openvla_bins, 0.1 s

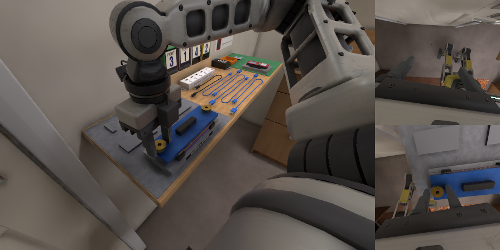R -60 41 325, 0 76 65, 53 -55 64, 39. L -343 151 -50, 0 76 65, 75 -44 50, 110. Base. Head -42 41. Camera 303, 0 -76 -65

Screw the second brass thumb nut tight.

128 128 128 128 93 98 90 128 128 128 128 128 128 255 128 128 128 128 128
